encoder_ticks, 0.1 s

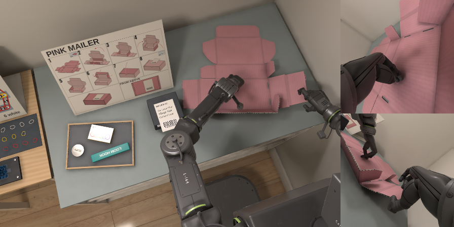R joints -34 23 22 125 55 -35 -29, 391 -326 888, 47 7 -88, 85 22 47, 27, tips 13 12 91, 13 67 91, 5 37 62, -8 34 56, -18 33 50. L joints 57 3 -85 61 59 -39 0, 530 -123 810, 2 -1 -100, -50 87 -2, 0, tips 11 -53 93, 16 -30 100, 5 -31 99, -10 -39 101, -23 -44 92. Torso joints 772. Base. Camera 202 270 1888, 28 -10 -95, -32 -95 0
1666,2314,2297,3474,2674,1650,1718,27,13,12,91,13,67,91,5,37,62,-8,34,56,-18,33,50,2693,2085,1083,2742,2715,1605,2047,0,11,-53,93,16,-30,100,5,-31,99,-10,-39,101,-23,-44,92,772,0,0,2048

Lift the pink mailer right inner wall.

1671,2316,2297,3472,2673,1647,1721,27,13,12,90,13,67,91,5,37,63,-8,34,56,-18,32,50,2679,2078,1078,2716,2722,1622,2029,0,11,-35,102,19,-43,105,1,-42,104,-10,-42,102,-23,-44,92,770,0,0,2048
